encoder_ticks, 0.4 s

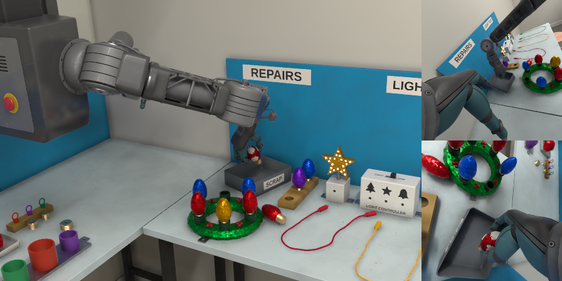R joints 59 47 -73 74 85 -68 -130, 610 -309 931, 58 -5 -81, -67 53 -52, 36, tips 14 20 124, 24 71 126, 6 71 126, -10 43 56. L joints 51 20 -56 114 47 -82 20, 456 -61 1126, 0 -3 -100, -61 79 -2, 96, tips 15 12 123, 21 -106 124, 4 -106 125, -13 -107 122. Torso joints 476. Camera -809 -1073 1610, 78 51 -36, 53 -85 -6
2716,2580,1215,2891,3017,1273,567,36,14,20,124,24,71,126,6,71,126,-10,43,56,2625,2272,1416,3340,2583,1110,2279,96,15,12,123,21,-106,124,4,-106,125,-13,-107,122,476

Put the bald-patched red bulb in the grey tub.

2587,2562,1271,2830,3011,1567,564,21,16,49,115,22,57,122,6,57,121,-10,43,55,2625,2272,1416,3339,2583,1110,2279,96,15,12,123,21,-106,124,4,-106,125,-13,-107,122,476
